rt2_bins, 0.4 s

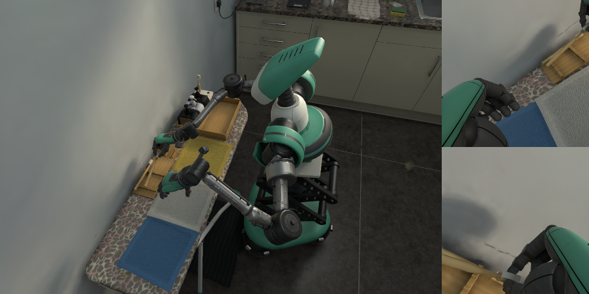R 641 215 854, 33 31 -89, 94 2 35, 0, tips 15 37 124, 16 56 125, 7 45 63, -10 43 56, -22 42 51. L 401 464 1016, 1 0 -100, -100 0 -1, 59, tips 15 -10 124, 21 -84 125, 4 -84 125, -12 -84 122, -28 -86 109. Base. Camera 48 923 1903, 23 -61 -76, -95 -30 -5

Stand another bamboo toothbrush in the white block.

0 99 101 168 82 131 123 255 129 127 129 128 128 128 128 128 128 128 128 128 128 128 128 128 128 128 128 128 128 97 128 128 128 128 128 128 128 128 128 128 128 128 128 128 128 128 128 128
